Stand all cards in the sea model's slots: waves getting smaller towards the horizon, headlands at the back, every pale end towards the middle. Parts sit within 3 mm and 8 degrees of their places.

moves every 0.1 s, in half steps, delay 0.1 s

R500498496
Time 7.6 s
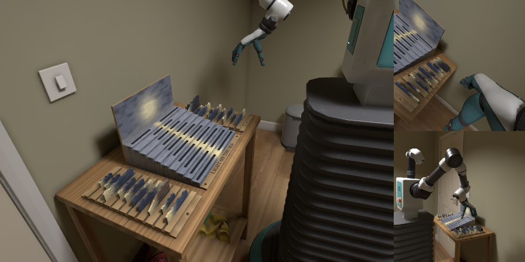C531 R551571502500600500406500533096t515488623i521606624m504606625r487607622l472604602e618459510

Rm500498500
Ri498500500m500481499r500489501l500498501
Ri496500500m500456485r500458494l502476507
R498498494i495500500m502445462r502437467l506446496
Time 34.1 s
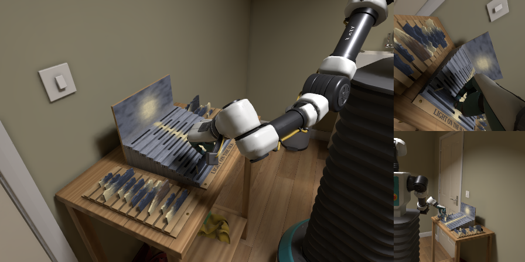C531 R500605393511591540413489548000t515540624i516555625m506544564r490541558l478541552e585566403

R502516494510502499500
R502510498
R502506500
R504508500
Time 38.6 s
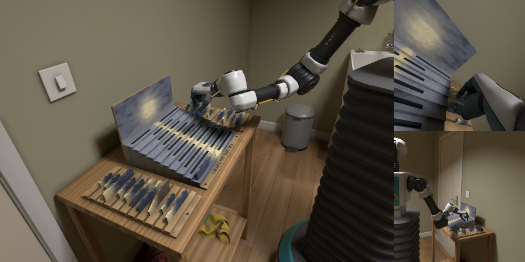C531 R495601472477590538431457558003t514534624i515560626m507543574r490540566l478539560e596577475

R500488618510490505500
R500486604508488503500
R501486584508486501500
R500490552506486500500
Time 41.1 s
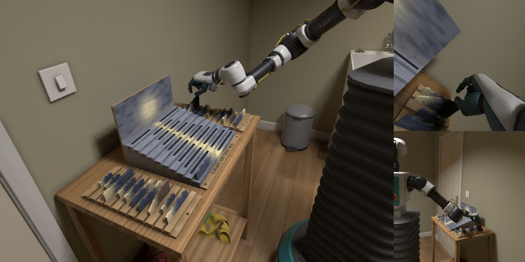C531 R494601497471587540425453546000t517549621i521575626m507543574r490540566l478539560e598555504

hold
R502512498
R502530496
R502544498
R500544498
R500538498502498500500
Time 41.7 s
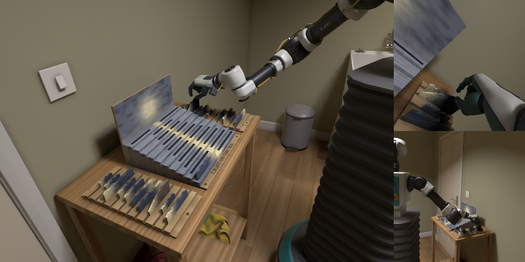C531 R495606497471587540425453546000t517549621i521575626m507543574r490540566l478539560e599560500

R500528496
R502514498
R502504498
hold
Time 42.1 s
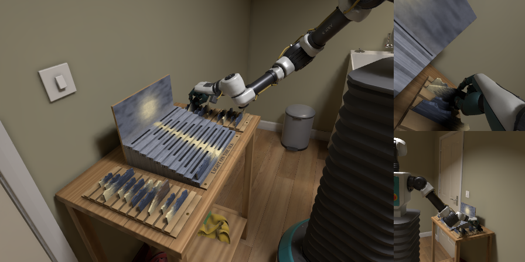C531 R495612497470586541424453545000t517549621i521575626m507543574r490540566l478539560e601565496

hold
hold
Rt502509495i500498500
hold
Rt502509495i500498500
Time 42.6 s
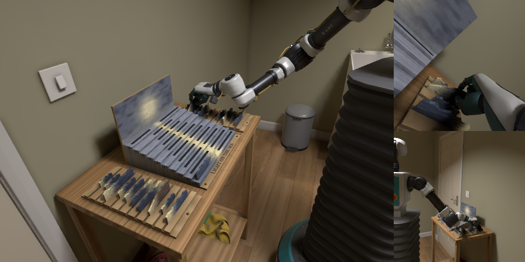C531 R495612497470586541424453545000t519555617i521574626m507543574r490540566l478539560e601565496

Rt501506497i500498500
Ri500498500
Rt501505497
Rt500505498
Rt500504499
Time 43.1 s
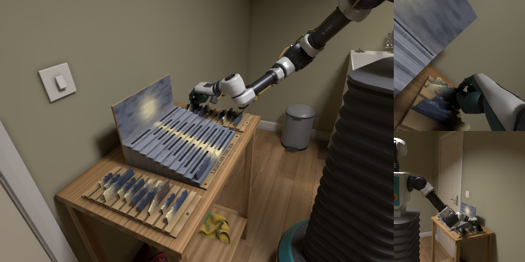C531 R495612497470586541424453545000t520560615i521574626m507543574r490540566l478539560e601565496

hold
Rt500502499
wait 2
R500480498
R500464496500504502500
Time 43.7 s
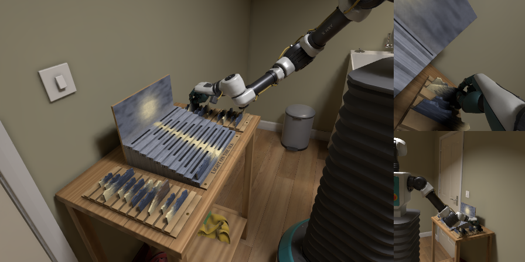C531 R495612497470586541424453545000t519560616i521574626m506544574r490540566l478539560e601565496

R497440488497516512500
R492430475496528520500
R482424453492530525500
R472428432490524523500
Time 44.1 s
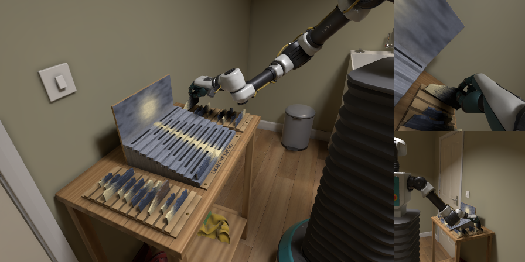C531 R493601494467585542435447555000t519560616i521574626m506544574r490540566l478539560e597566493

R461438415491510515500
R454452405496496504500
R445464396501484492500
R443472392509478483500
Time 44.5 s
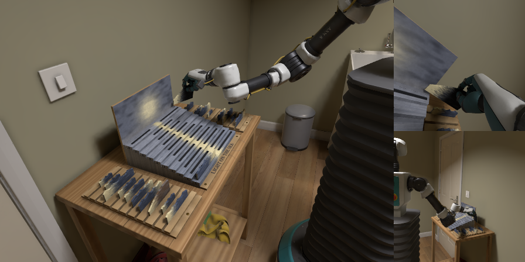C531 R485590478463584540442446560000t519560616i521574626m506544574r490540566l478539560e589574474

R448478402516476475500
R457484417522478472500
R474502452516486481500
R490518481507494491500
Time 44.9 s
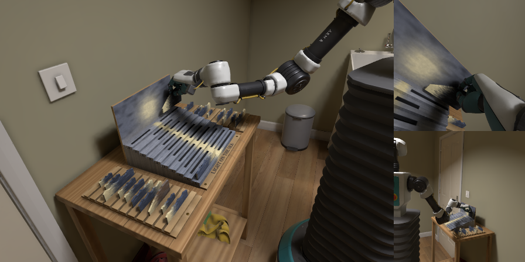C531 R476587460471585544425451545000t519560616i521574626m506544574r490540566l478539560e581574456

R502518500502498498500
hold
hold
hold
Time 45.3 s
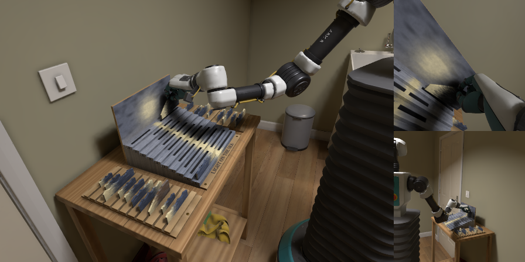C531 R475590459473585545424452543000t519560616i521574626m506544574r490540566l478539560e581575455

hold
hold
hold
R504496502
hold
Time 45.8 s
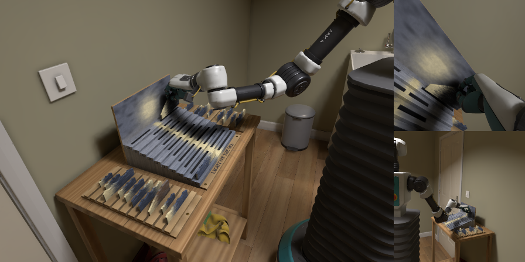C531 R475590459472585545424452543000t519560616i521574626m506544574r490540566l478539560e581575455

hold
hold
R498494498502500496500
R492494499504500494500
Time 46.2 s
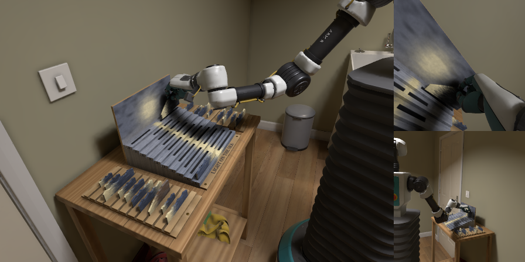C531 R475590459473585545424452543000t519560616i521574626m506544574r490540566l478539560e581575455

R492496499
R496500498502500498500
R502502500
R504502500
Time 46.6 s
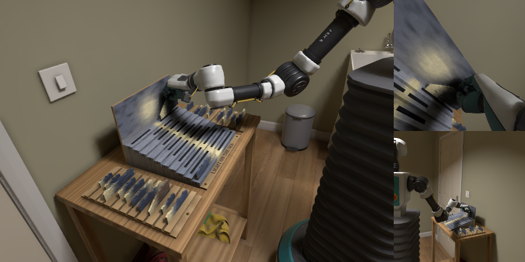C531 R474591459475585547422454542000t519560616i521574626m506544574r490540566l478539560e580574454

R504504500
R502506498
R502508498
R502508498
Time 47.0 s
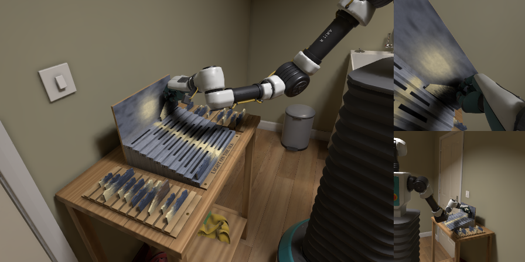C531 R474592459475585547422454543000t519560616i521574626m506544574r490540566l478539560e580574453

R502506494
R499502492498500502500
R500500494494500504500
R504502502490500505500
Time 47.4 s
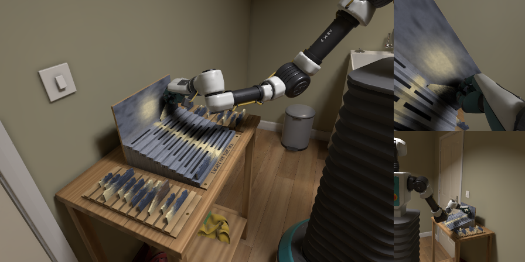C531 R473594458475585546422454543000t519560616i521574626m506544574r490540566l478539560e580574453

R506504505488500505500
R507504507488500505500
hold
hold
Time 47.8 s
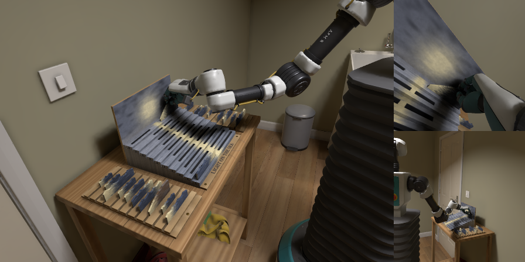C531 R474595459472587540424454546000t519560616i521574626m506544574r490540566l478539560e581575455

R502496498
hold
hold
Rt498491505i499502500
hold
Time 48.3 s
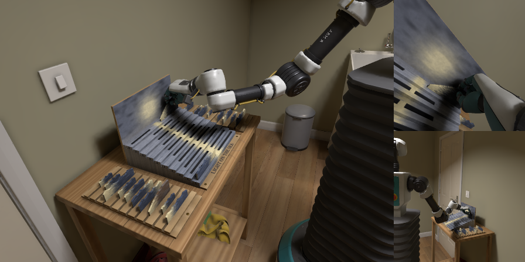C531 R474595459472587540424455546000t519560616i521574626m506544574r490540566l478539560e582575456

Rt498491504
Rt498492503
Rt499496501
Rt500499500
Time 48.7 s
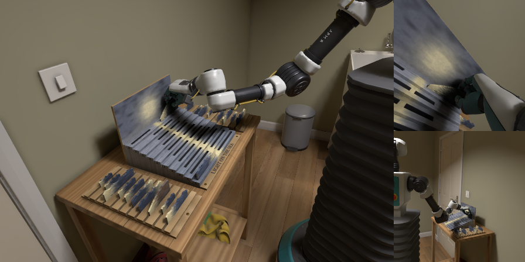C531 R474595459472587540424455546000t516549621i520576626m506543574r490540566l478539560e582575456

Ri501499500
hold
hold
R502484500
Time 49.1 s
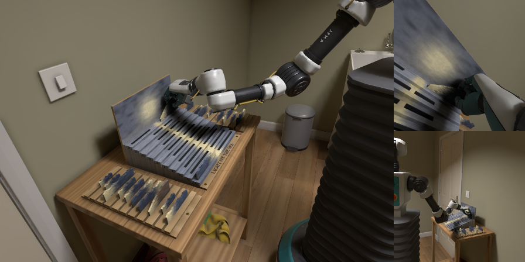C531 R474595459472587540424455546000t517549621i521575626m506543574r490540566l478539560e582575456

R502470500
R502456500
R504452500
R504452500
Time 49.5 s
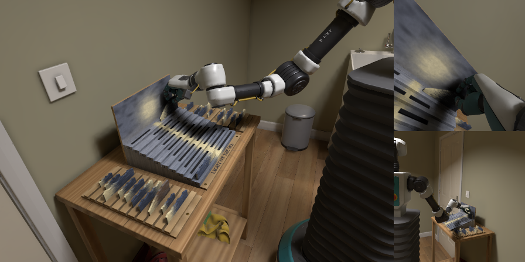C531 R474589459472587539424455546000t517549621i521575626m506543574r490540566l478539560e580574457

R502456500
R502474498
R502486498
hold
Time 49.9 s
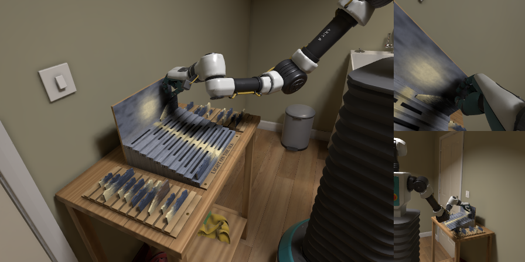C531 R474584459472587540424455546000t517549621i521575626m506543574r490540566l478539560e579573457

hold
hold
hold
hold
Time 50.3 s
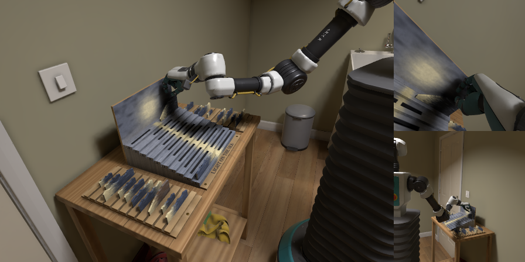C531 R474584459472587540424455546000t517549621i521575626m506543574r490540566l478539560e579573457

Rt500497501i499500499
Rt499484504i494491500
R506498500i494491500
R526506502500502498500t499488502i496490500
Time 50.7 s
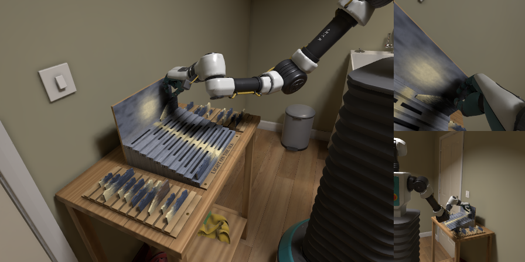C531 R474584459472587540424455546004t516537624i516569626m506543574r490540566l478539560e579573457

R553514506500504494500t499499500i499498499
R589526511501506490500t500509497i501492497m500500498r500500498l500500498
R616536515501506486500t500502499i500497499m499500500r501500500l501500500
R636544517500506480500t501507498i501489498m500500498r500500499l501500499
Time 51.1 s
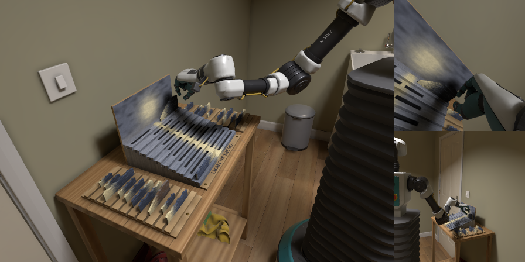C531 R489589461478589541423459549000t515540623i516561624m506543573r490540565l479539559e589577464

R640544519500504478500t502515494i503483494m500500497r500500497l501501498
R642546519498504476500t503524489i505475489l501500497
R640548519496502474500t499490503i499506503m500500502r500500502l500500501
R638548517494500472500t499488503i499508503m500500502r500500502l500500502
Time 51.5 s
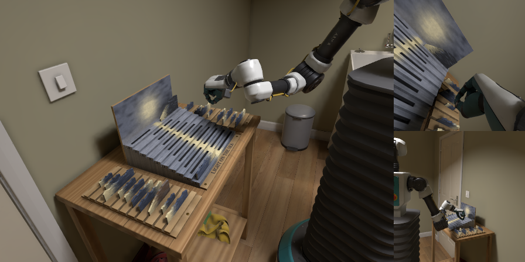C531 R516599465492591540419471551000t516543621i517554623m506543571r490540563l479539557e606580476

R630550518494498470500m500500502r500500502l500500502
R597552512494496474500i499504501m500500502r500500501l500500501
R563554507492494481500
R528548502m500500501
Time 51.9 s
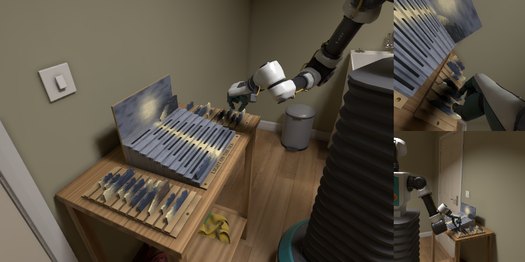C531 R537609468506593536414487549005t515533624i515562626m506543574r490540566l479539559e620577485

R508536497498498496500
R500518496
hold
R500498498
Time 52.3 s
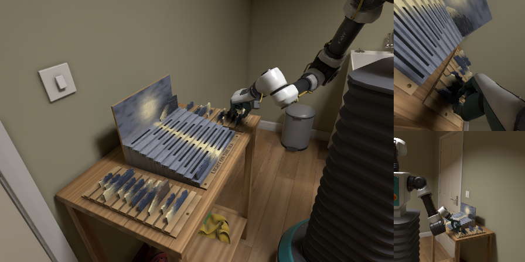C531 R538614468507594535413489549005t515532624i515562626m506543574r490540566l479539559e622578485

hold
hold
hold
hold
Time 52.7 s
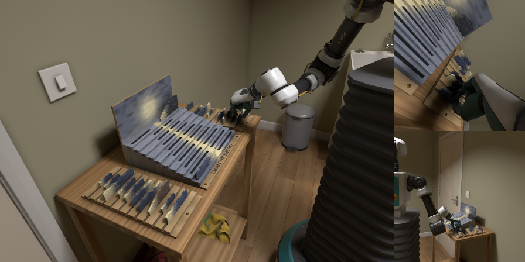C531 R538614468507594535413489549005t515532624i515562626m506543574r490540566l479539559e622578485

R498498496
hold
R498498496
hold
